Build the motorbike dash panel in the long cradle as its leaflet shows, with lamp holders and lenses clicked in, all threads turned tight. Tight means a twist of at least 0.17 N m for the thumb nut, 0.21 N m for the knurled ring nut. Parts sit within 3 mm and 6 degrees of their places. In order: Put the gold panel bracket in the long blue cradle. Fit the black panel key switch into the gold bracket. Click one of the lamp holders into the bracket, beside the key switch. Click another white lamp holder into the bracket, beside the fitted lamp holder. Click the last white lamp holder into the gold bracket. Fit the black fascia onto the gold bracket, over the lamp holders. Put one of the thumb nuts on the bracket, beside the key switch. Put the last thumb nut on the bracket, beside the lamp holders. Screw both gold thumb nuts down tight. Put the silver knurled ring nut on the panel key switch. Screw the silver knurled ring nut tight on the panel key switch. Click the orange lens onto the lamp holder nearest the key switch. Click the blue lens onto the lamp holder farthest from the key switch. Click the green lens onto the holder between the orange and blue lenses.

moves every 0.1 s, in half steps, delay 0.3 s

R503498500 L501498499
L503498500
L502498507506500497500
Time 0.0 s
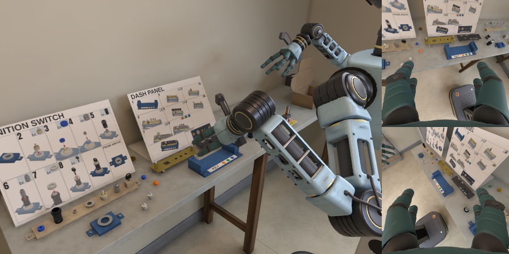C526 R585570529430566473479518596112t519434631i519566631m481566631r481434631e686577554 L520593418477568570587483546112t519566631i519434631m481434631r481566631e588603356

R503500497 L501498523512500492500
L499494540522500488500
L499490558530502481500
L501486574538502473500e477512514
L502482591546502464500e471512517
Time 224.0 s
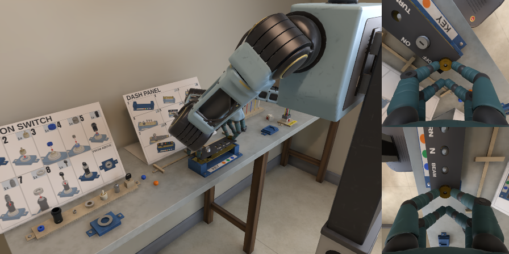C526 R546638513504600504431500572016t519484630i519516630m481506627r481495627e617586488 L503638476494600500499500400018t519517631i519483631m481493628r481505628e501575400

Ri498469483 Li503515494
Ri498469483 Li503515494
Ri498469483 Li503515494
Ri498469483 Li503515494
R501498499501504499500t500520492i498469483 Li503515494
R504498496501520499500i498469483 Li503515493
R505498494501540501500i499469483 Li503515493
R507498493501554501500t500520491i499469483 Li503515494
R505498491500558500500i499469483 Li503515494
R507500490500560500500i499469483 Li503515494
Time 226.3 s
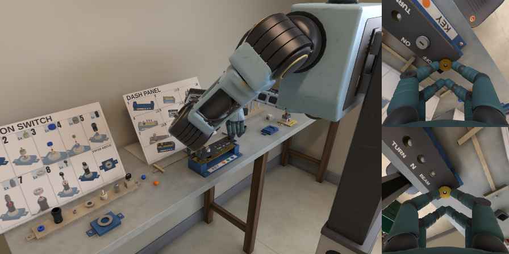C526 R548638511506600501483500599016t518483630i519516630m481506627r481495627e615589479 L503638476494600500499500400018t519517631i519483631m481493628r481505628e501575400

Ri498469483 Li504515494
Ri498469483 Li504515494
Ri498469483 Lt500494498i504515494
Rt501515494i498476488m500486492r500514492 Lt500495499i503512496m500503499r500497499
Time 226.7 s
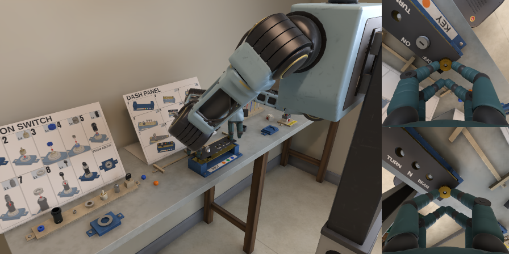C526 R548638510506600499505500600016t517483630i519516630m481506627r481495627e613589476 L503638476494600500499500400018t518517631i519483631m481493628r481505628e501575400

R501498499t501505498i499491497m500495498r500505498 Lt500498500i501504499m500501500r500499500
Rt500499500i500501500m500501500r500499500 L501498499t500501500i500499500m500499500r500501500
R501498499500500500500t500497500i500503500m500503500r500497500 Lt500503500i500497500m500497500r500503500
Rt500496500i500505500m500505500r500495500 Lt500505500i500495500m500495500r500505500
Rt501494500i500507500m500511502r500488502 Lt500507500i500493500m500489502r500513502
Rt501496500i500505500m500512503r500487503 Lt500503500i500496500m500488502r500513502
Rt501499500i500502500m500511503r500489503 Lm500490502r500511502
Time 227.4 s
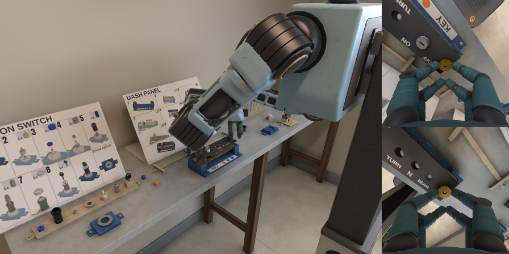C526 R548638510506600500505500600020t517481631i519518630m481507628r481494627e613589476 L503638476494600500499500400020t518518631i519482631m481492629r481506628e501575400

R501496499r500493502 L501496499r500507501
R503484497m500504501r500496501 L501484499r500504501
R503470497r500497501 L501470499
R503464497i500500501 L500464497m500498500
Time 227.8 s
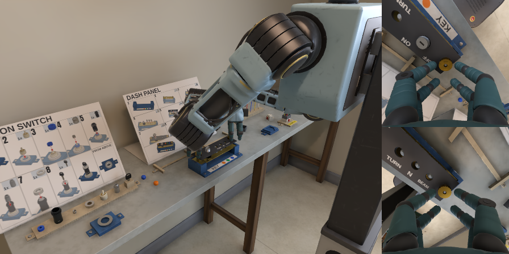C526 R548638510506600499505500600032t518476631i519524631m481519630r481481630e613589476 L503638476494600500499500400032t518524631i519476631m481480630r481519630e501575400

R501466499m500501500 L500466497
R501478499 L500478497m500499500r500501500
hold
hold
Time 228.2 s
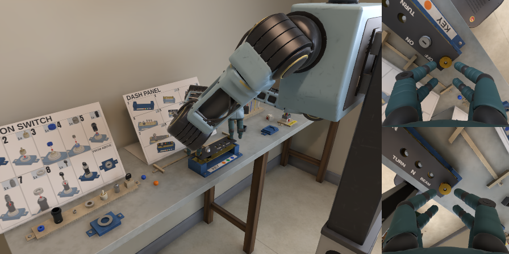C526 R548634510506600500505500600031t518477631i519524631m481522631r481477631e613589476 L503635476494600500499500400031t518524631i519476631m481477631r481523631e500575400

L503498500
hold
hold
hold
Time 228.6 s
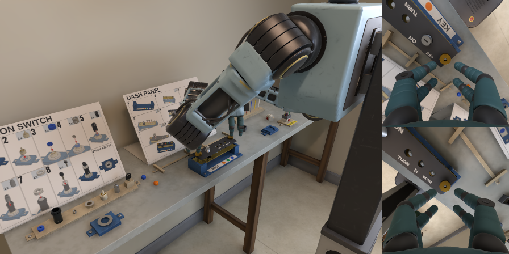C526 R548632510506600499505500600031t518477631i519524631m481523631r481477631e612589477 L503632476494600500499500400031t518524631i519476631m481476631r481523631e500574399

R509492519t500494500i500505499m500506500r500494500 L496484496503510503500
R523486543501498499500 L488472492505520507500
R563486565501494496500i500505500 L482472490511538512500
R603492574503490494500 L481484488514552518500
R639500566505482488500 L479492487517562520500
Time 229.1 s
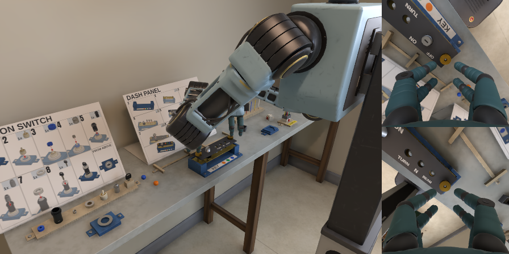C526 R548632510506600499505500600033t518476631i519524631m481524631r481476631e613589477 L503631476494600500498500400031t518524631i519476631m481476631r481524631e500574399

R657506550508474483500 L478494486517566520500
R663512531510466477500e627482515 L475496483517566520500
R665516517510462474500 L472498483517566520500
R665518508510458471500 L471498485518566522500
